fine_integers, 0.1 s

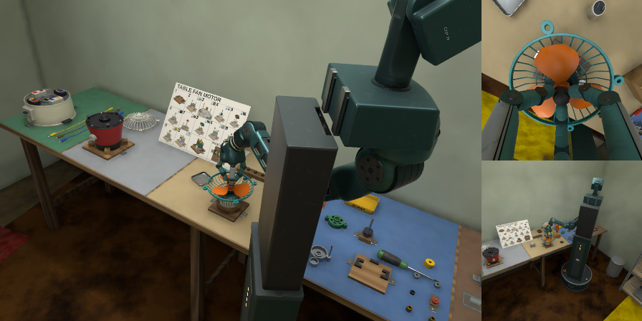R -228 453 942, 0 0 -100, 88 -47 0, 24, tips 0 -21 152, 17 10 152, -17 10 152. Base. Camera -268 -605 1747, 5 83 -56, 100 -1 7
-22847,45267,94176,-26936,-16152,-24,2388,0,-2084,15201,1728,998,15209,-1726,996,15216,0,0,0

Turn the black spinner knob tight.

-22846,45276,94150,-22228,-22187,-19,2654,0,-2218,15117,1828,1098,15109,-1782,1071,15119,-7,0,4
